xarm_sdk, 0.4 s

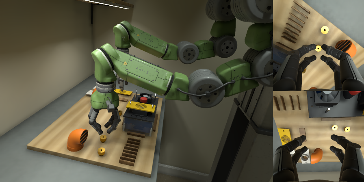R 485 -86 145, -2 0 -100, 0 100 0, 67, tips 18 -42 146, 18 42 146, -18 41 146, -18 -42 146. L 462 206 86, 0 0 -100, 85 53 0, 13, tips 18 15 146, 18 -14 145, -18 -14 146, -18 14 146. Base. Camera 277 735 473, 14 -91 -39, -98 -19 10
right.set_servo_cartesian([485.2, -86.3, 144.7, 179.8, -0.9, 179.8])
right.set_gripper_position(453)
right.move_thumb(18.5, -41.6, 146.4)
right.move_index(18.4, 41.7, 146.4)
right.move_middle(-18.4, 41.3, 146.1)
right.move_ring(-18.4, -41.5, 146.4)
left.set_servo_cartesian([461.8, 206.3, 86.1, -179.9, 0.0, 121.8])
left.set_gripper_position(88)
left.move_thumb(18.2, 14.9, 145.6)
left.move_index(18.4, -14.2, 145.4)
left.move_middle(-18.4, -13.6, 145.8)
left.move_ring(-18.4, 13.9, 145.7)
base.move(0.0, 0.0, 0.0)

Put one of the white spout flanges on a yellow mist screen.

right.set_servo_cartesian([552.3, -162.6, 115.2, 179.9, 0.0, 180.3])
right.set_gripper_position(457)
right.move_thumb(18.4, -41.8, 146.4)
right.move_index(18.4, 41.8, 146.4)
right.move_middle(-18.4, 41.7, 146.1)
right.move_ring(-18.4, -41.6, 146.4)
left.set_servo_cartesian([465.2, 202.2, 70.5, -180.1, 0.2, 131.2])
left.set_gripper_position(117)
left.move_thumb(18.2, 16.8, 146.2)
left.move_index(18.4, -16.7, 146.4)
left.move_middle(-18.4, -16.5, 146.8)
left.move_ring(-18.4, 16.9, 146.7)
base.move(0.1, 0.0, 0.0)
